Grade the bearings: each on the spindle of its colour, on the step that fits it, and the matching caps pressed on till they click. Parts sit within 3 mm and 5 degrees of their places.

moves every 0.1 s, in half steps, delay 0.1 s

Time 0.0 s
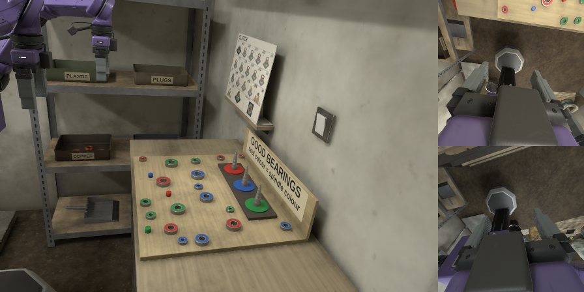C523 R393561445500600500521500402094e358537375 L410559519500600500521500402094e336516556

hold
B500500506
B500500521
L499500502 B500500540
R501500506 B500500555
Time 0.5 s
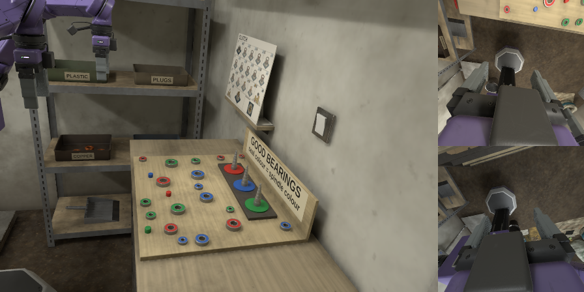C523 R394561448500600500524500403094e360537376 L409558522500600500524500403094e334516557

L499500509 B500500560
B500500555
B500500539
B501500519
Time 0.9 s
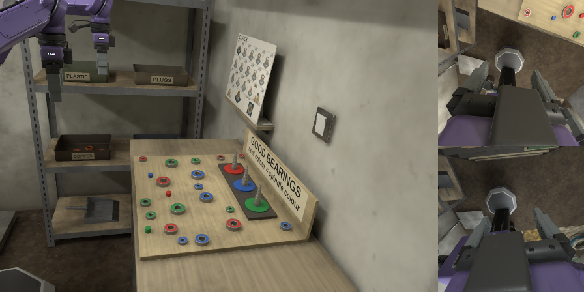C523 R398561465500600500539500408094e376537388 L401559542500600500539500408094e322516563

R500500493 L501500491 B507500504
R500500493 L503500492 B519500498
B534500498
B547500499
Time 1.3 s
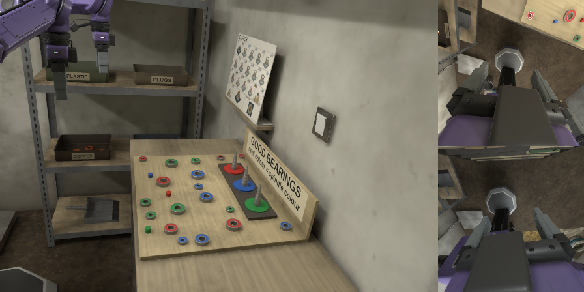C523 R400561467501600501540500409094e381537392 L402558543501600500541500409094e322516565

B558500500
B565500500
B568500500
B568500500
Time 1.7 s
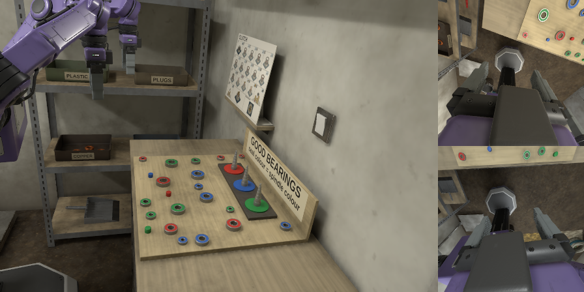C523 R423561478500600500540500409094e401537400 L425559554500600500541500409094e341516573

B564500500
B558500500
B547500500
B535500501
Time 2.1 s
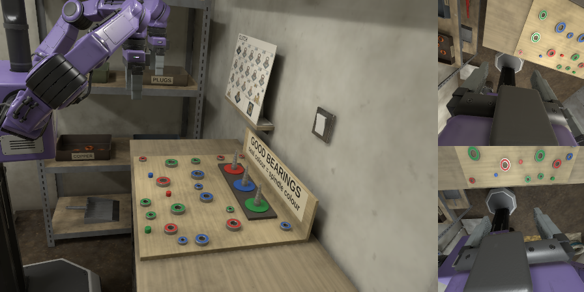C523 R446561488500600500540500409094e424537410 L448559564500600500541500409094e365516583

B520500501
B508500503
B500500512
B499500528
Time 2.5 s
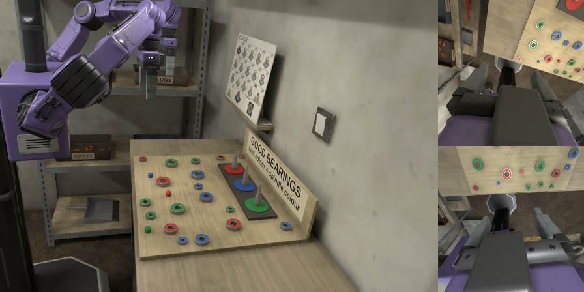C523 R453561491500600500541500409094e433537415 L455559567500600500541500409094e374516588

B499500546
R503500507 L502502508 B500500560
R503502509 B500500570
L497500505 B501500576
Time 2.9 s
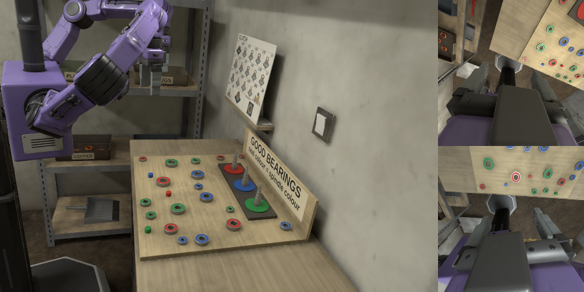C523 R453561504500600500552500415094e442537424 L445559580500600500552500415094e364516590

B500500579
R498498499 B500500578
B500500573
B500500563
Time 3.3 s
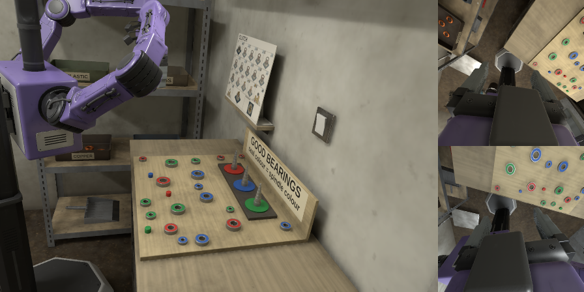C523 R450561527500600500569500428094e457537447 L426559600500600500569500428094e346516592

B500500551
B500500536
R501500496 L502498497 B500500520
R501500496
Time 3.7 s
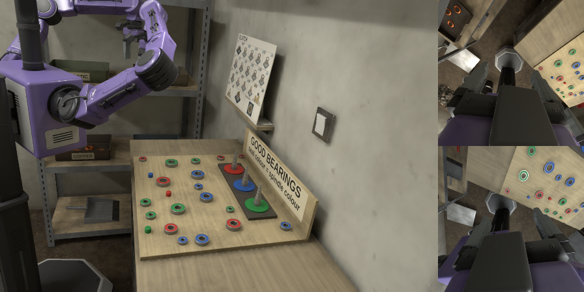C523 R447561541500600500578500438094e465537464 L413559610500600500578500438094e333516591

R502500494 L505500496
hold
hold
hold
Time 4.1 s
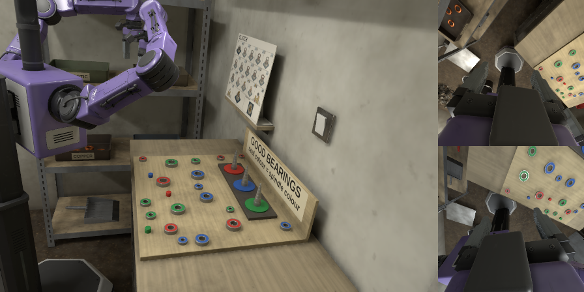C523 R447561541500600500578500438094e465537465 L413559609500600500579500438094e332516590

hold
R500494500 L500494500
R500482500e500482500 L500482500e500482500
R500464500e500464500 L501464498e500464500
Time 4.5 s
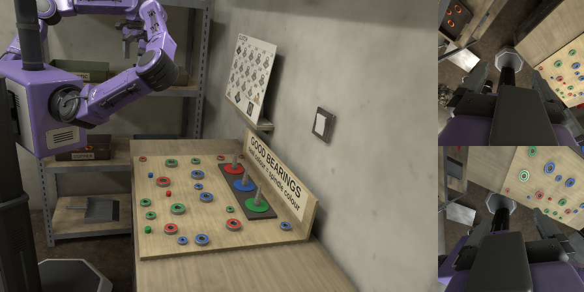C523 R447561541500600500578500438094e465537465 L413558609500600500579500438094e332516590

R500446500e500448500 L498446499e500448500
R498438499e497442501 L498438499e501446498
R498438499e497442501 L497438501e502446497
R498442499e497444501 L500442500e501448498
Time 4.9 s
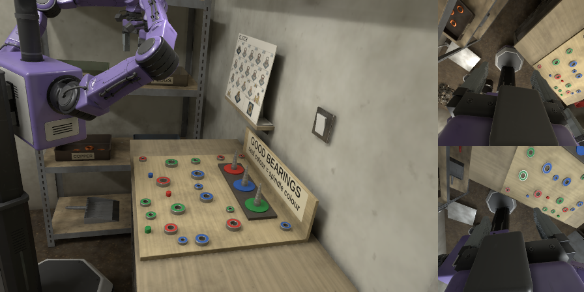C523 R447552541500600500578500438094e465529465 L413549609500600500579500438094e332509590

R500450500e500448500 L500448500e500448500
R500450500e500450500 L500450500e500448500
R500458500e503454499 L500458500e499450502
R500470500e506466499 L500472500e498460503
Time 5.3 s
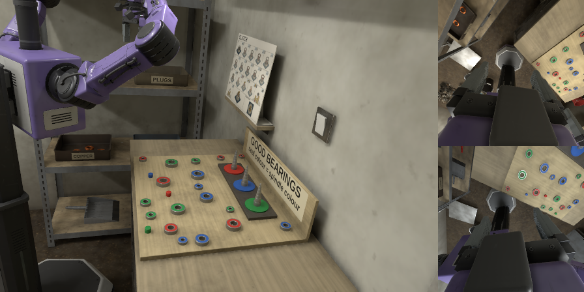C523 R447542541500600500578500438094e464520465 L413540609500600500579500438094e332499590

hold
hold
hold
hold
